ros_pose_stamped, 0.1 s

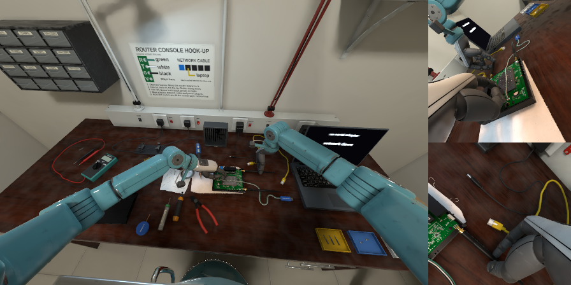R 529 -186 770, -57 1 -82, 82 -2 -57, 2, tips 15 35 124, 16 59 125, 7 45 63. L 483 35 764, 5 -14 -99, -32 94 -15, 0, tips 33 -78 95, 29 -110 121, 5 -40 64. Base. Head 3 47. Camera 155 5 1343, 68 4 -73, 6 -100 0
right_pose: {position: {x: 0.5292, y: -0.1862, z: 0.7698}, orientation: {x: -0.682, y: -0.667, z: 0.212, w: 0.211}}
right_gripper: {position: 0.0020}
right_thumb: {thumb_x: 0.0152, thumb_y: 0.0349, thumb_z: 0.1239}
right_index: {index_x: 0.0164, index_y: 0.0592, index_z: 0.1251}
right_middle: {middle_x: 0.0066, middle_y: 0.0447, middle_z: 0.0630}
left_pose: {position: {x: 0.4829, y: 0.0355, z: 0.7643}, orientation: {x: -0.163, y: 0.984, z: -0.074, w: 0.011}}
left_gripper: {position: 0.0000}
left_thumb: {thumb_x: 0.0325, thumb_y: -0.0779, thumb_z: 0.0946}
left_index: {index_x: 0.0287, index_y: -0.1098, index_z: 0.1213}
left_middle: {middle_x: 0.0054, middle_y: -0.0403, middle_z: 0.0638}
base: {forward: 0.0000, left: 0.0000, turn_left: 0.000}
head: {pan: 0.060, tilt: 0.815}

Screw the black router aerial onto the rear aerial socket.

right_pose: {position: {x: 0.5286, y: -0.1867, z: 0.7690}, orientation: {x: -0.698, y: -0.682, z: 0.154, w: 0.152}}
right_gripper: {position: 0.0035}
right_thumb: {thumb_x: 0.0152, thumb_y: 0.0344, thumb_z: 0.1239}
right_index: {index_x: 0.0161, index_y: 0.0602, index_z: 0.1253}
left_pose: {position: {x: 0.4828, y: 0.0358, z: 0.7627}, orientation: {x: -0.163, y: 0.984, z: -0.069, w: 0.011}}
left_thumb: {thumb_x: 0.0333, thumb_y: -0.0781, thumb_z: 0.0943}
left_index: {index_x: 0.0283, index_y: -0.1086, index_z: 0.1219}
left_middle: {middle_x: 0.0054, middle_y: -0.0403, middle_z: 0.0637}
base: {forward: 0.0000, left: 0.0001, turn_left: 0.000}
head: {pan: 0.058, tilt: 0.815}
